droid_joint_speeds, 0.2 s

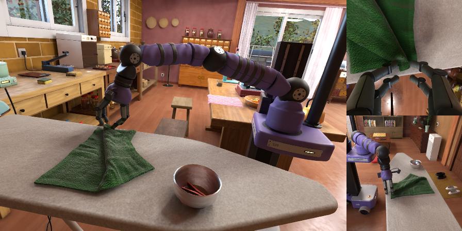R joints -103 -71 -120 42 -61 68 37, 441 -648 910, 16 -27 -95, 19 -94 29, 26, tips 18 -21 147, 18 21 146, -18 20 146, -18 -20 146. Torso joints 499. Camera 972 -243 1201, -89 -27 -36, -32 94 8

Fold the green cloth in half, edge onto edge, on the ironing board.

[0.00, 0.00, 0.00, 0.00, 0.00, 0.00, 0.00, 0.81, 0.000, 0.000, 0.000, 0.000, 0.000, 0.000, 0.000, 0.000, 0.000, 0.000, 0.000, 0.000, 0.000]
